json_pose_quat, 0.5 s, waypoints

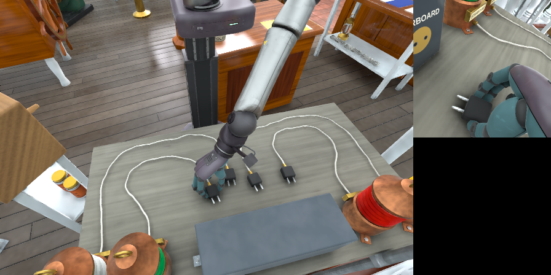R 615 -97 869, 25 4 -97, 13 -99 0, 31, tips 15 23 125, 24 69 125, 6 69 125, -10 40 65, -21 39 59. Base. Camera 884 -147 1477, -61 10 -78, 20 98 -4
{"arm": {"position": [0.615, -0.097, 0.869], "rotation": [0.010, -0.990, -0.066, -0.125], "gripper": 0.031, "thumb": [0.015, 0.023, 0.125], "index": [0.024, 0.069, 0.125], "middle": [0.006, 0.069, 0.125], "ring": [-0.010, 0.040, 0.065], "little": [-0.021, 0.039, 0.059]}, "base": [0.000, 0.000, 0.000]}

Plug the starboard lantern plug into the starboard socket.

{"arm": {"position": [0.622, -0.099, 0.894], "gripper": 0.012, "thumb": [0.020, 0.065, 0.106], "index": [0.020, 0.045, 0.117], "middle": [0.005, 0.048, 0.116], "ring": [-0.010, 0.040, 0.060], "little": [-0.020, 0.040, 0.055]}}
